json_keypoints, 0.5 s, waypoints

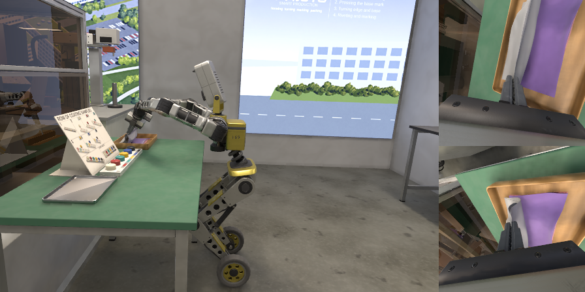R 591 -274 98, 47 29 -83, -87 -1 -49, 2. L 590 -67 99, 48 -29 -83, -86 -1 -50, 2. Base. Camera 101 1837 460, -4 -97 -22, -100 3 5
{"right": {"points": [534.8, -309.8, 198.1, 600.6, -274.4, 103.5, 581.4, -274.6, 92.7]}, "left": {"points": [532.2, -31.9, 197.8, 580.5, -67.1, 93.2, 599.7, -66.8, 104.3]}, "base": [0.0, 0.0, 0.000]}

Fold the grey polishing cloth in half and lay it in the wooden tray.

{"right": {"points": [476.8, -310.9, 151.7, 538.5, -275.3, 54.4, 517.8, -275.4, 44.0]}, "left": {"points": [475.5, -32.2, 152.1, 517.4, -66.9, 44.5, 538.4, -66.7, 55.2]}}
